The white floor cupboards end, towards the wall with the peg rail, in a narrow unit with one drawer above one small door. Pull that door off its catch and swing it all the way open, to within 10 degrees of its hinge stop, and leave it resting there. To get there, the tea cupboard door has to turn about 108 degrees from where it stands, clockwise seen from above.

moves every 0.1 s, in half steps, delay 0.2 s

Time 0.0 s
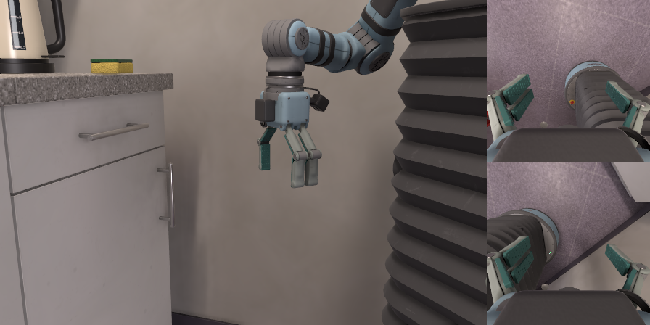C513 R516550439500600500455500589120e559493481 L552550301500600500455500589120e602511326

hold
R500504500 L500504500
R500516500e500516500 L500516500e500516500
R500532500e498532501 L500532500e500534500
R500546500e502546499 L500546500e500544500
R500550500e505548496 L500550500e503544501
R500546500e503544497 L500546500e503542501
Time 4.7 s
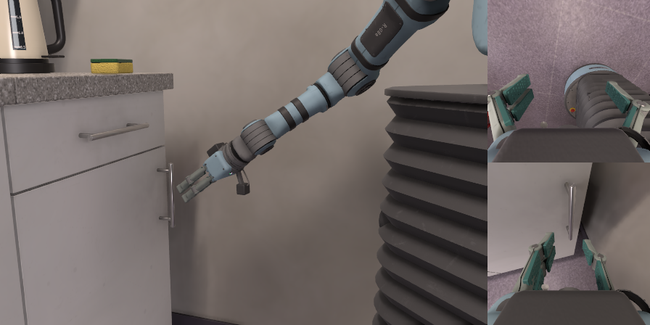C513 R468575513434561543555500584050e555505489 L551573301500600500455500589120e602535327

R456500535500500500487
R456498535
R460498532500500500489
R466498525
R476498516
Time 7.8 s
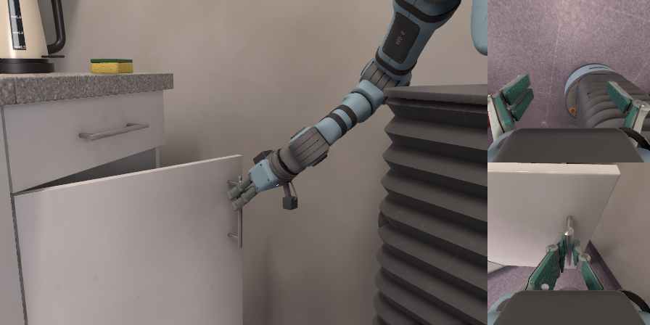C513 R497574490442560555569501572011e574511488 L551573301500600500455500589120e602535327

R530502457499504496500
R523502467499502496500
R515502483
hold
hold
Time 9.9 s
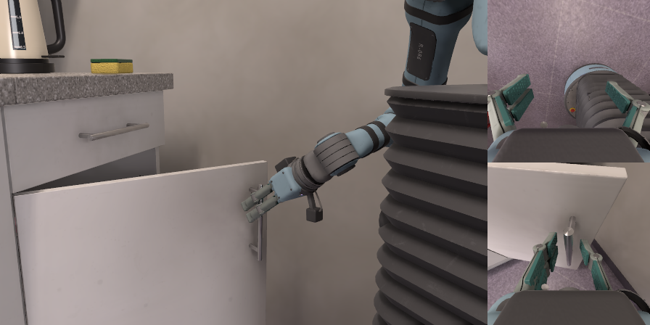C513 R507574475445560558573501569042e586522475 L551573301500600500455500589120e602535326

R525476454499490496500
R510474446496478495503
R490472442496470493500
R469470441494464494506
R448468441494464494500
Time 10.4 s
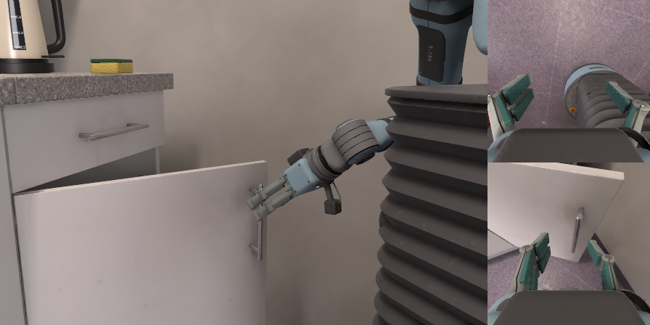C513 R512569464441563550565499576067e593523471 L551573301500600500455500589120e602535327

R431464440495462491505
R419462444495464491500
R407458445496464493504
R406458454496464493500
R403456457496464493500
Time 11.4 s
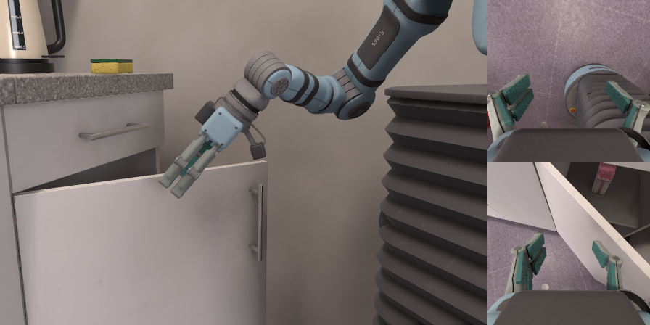C513 R469549439435576503505499600083e551516478 L551573301500600500455500589120e602535327

R440480515500462492500
R456492526500462494500
R467502534502464493500
R478518538504464492500
R489528539504466492491
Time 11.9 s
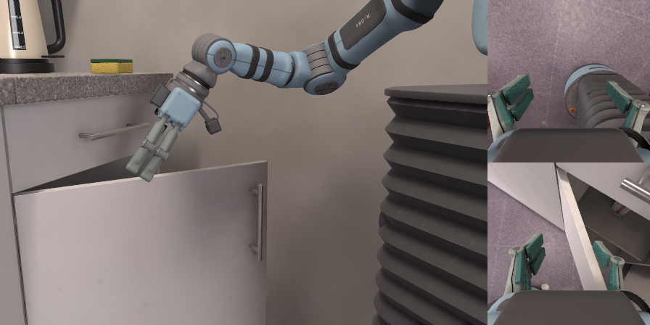C513 R453544443445582483470500595086e537504481 L551573301500600500455500589120e602535327

R496534533503472495500
R502538527503476497464
R504538520
R504534513502498499500
R502520506
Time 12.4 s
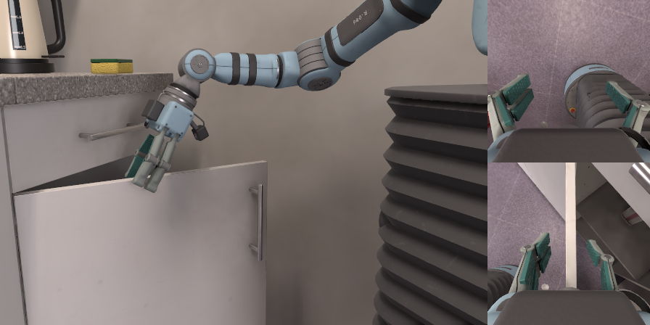C513 R451553451457585471445500583057e535502481 L551573301500600500455500589120e602535326

hold
hold
R502500499500500500460
R500500500500500500460
R500500500500500500460
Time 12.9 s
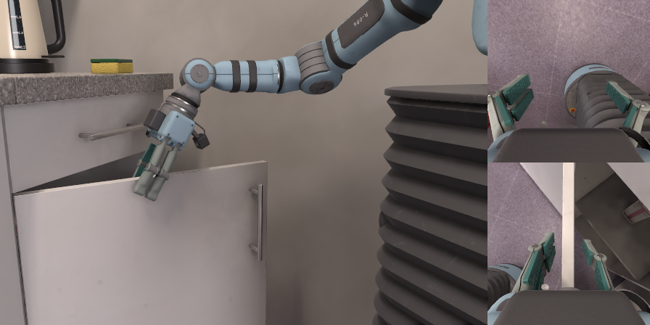C513 R451557452457585471445500583050e535504480 L551573301500600500455500589120e602535327

R500500500500500500460
hold
hold
hold
hold
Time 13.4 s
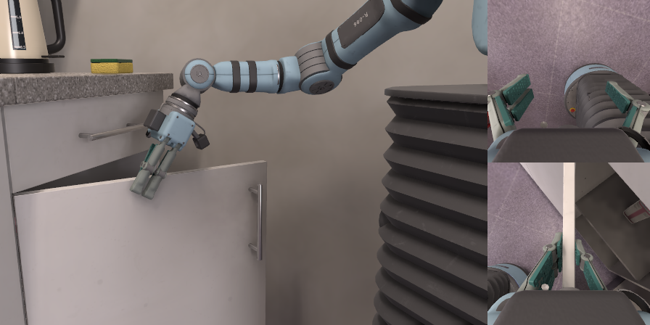C513 R451557452457585471444500583018e535504480 L551573301500600500455500589120e602535327

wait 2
R509498489500508500500
R517498476500516500500
R525498461500524500500
R529500451497528499500
R528500441495530497500
R526500435496534499500
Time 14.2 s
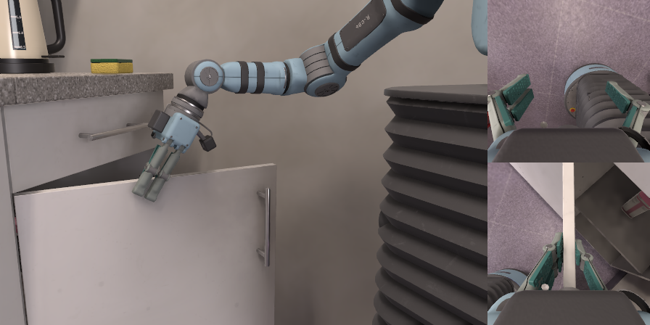C513 R454557448453586478455498589018e538506480 L551573301500600500455500589120e602535327

R522500430496536499500
R517500428496536499500
R511500427496536499500
R507500429496536501500
R500500427494538502500
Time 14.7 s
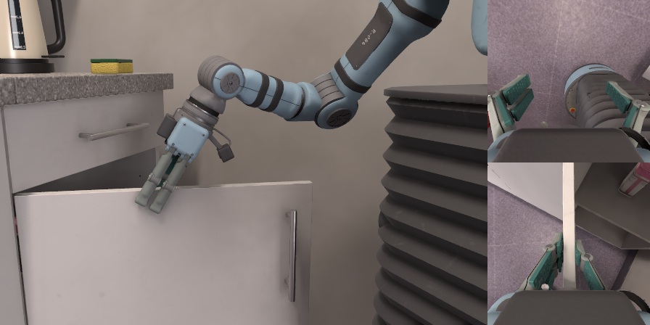C513 R461557431449586495487498599018e540521464 L551573301500600500455500589120e602535327

R496502426494538502500
R490502430494536502500
R485502431496536501500
R481502435496536501500
R479502441496532501500
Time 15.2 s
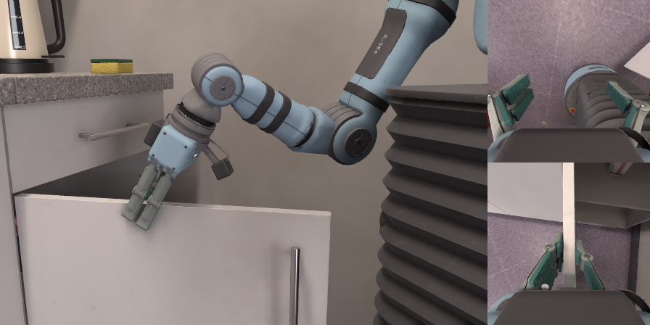C513 R461556411450586513522498597018e539529429 L552573301500600500455500589120e602535327

R479502452496528501500
R480502462496522501500
R485502473497514503500
R488500483497510503500
R493500492
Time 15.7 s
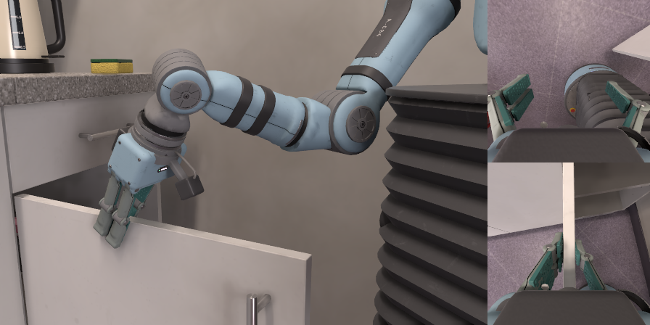C513 R456556396456586527550498586018e533521408 L552573301500600500455500589120e602535327

hold
hold
R499500503498500501526
hold
hold
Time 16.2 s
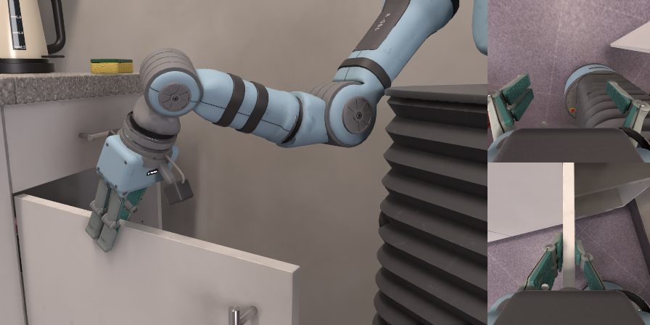C513 R455556394457585529554499584018e531519405 L551573301500600500455500589120e602535327

hold
hold
hold
R500496500501500502531
R500474500502500506500
R502448506505500509540
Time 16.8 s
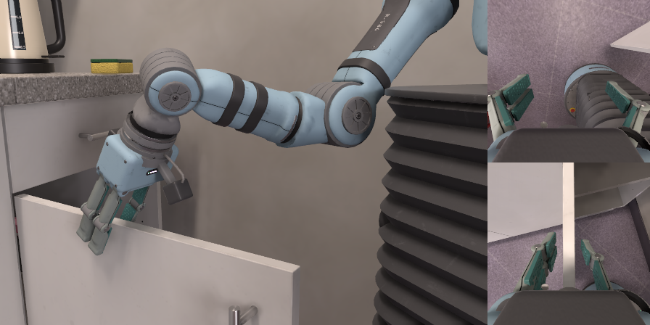C513 R454556394457586528554500584044e531519405 L551573301500600500455500589120e602535326

R505430522508500512540
R509426541511500513540
R516436570511502513528
R520456590510502512500
R521474594509502510500
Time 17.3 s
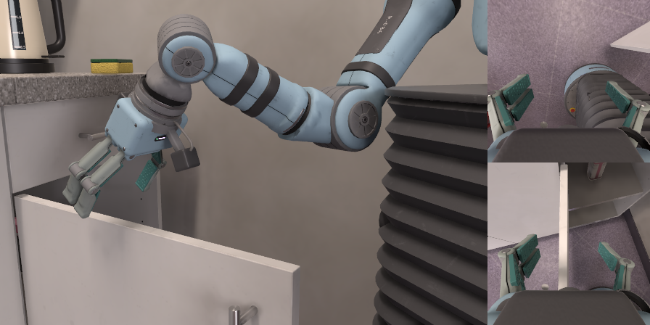C513 R455543398449580532553501584111e534521406 L551573301500600500455500589120e602535326

R521486588507502508500
R516492572506502505500
R513496555505502503500
R508498531
hold
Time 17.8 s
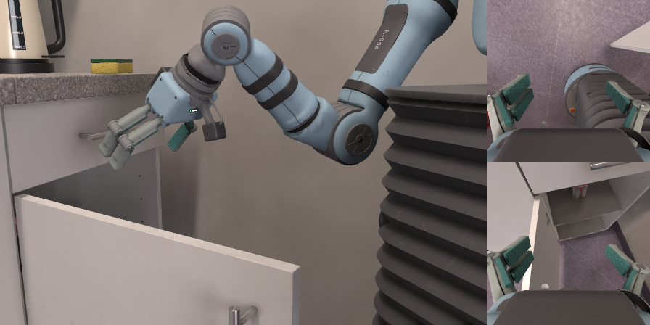C513 R461535421442573536553501585120e537528423 L551573301500600500455500589120e602535326

hold
hold
hold
hold
hold
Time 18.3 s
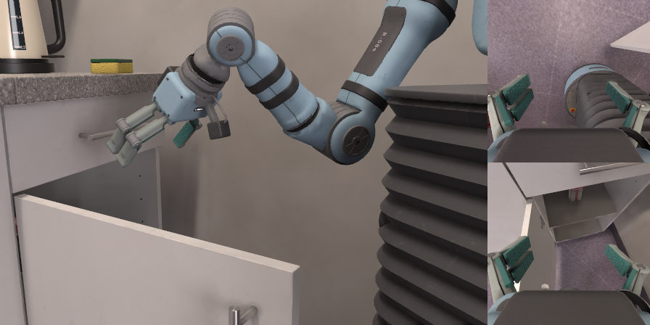C513 R462535424442572537554500584120e538528427 L551573301500600500455500589120e602535326

hold
hold
hold
hold
hold
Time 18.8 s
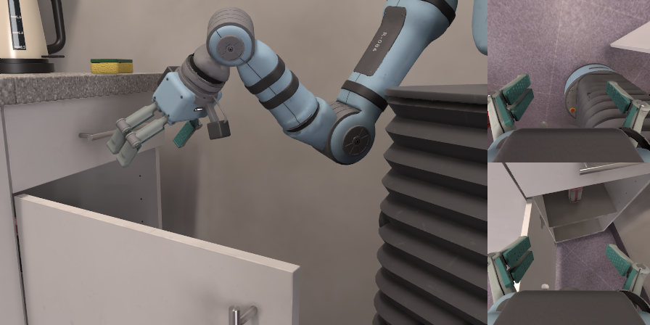C513 R462535424442572537554500584120e538528427 L551573301500600500455500589120e602535326

hold
hold
hold
hold
hold
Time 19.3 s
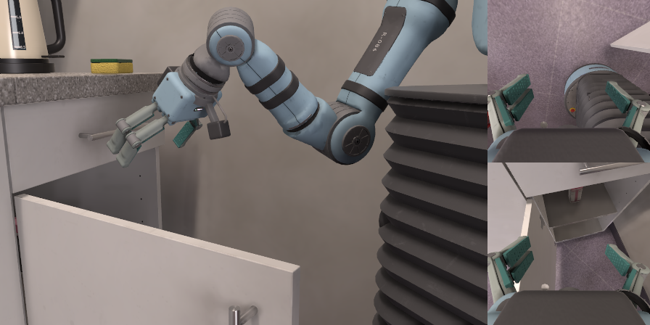C513 R462535424442572537554500584120e538528427 L551573301500600500455500589120e602535326

done
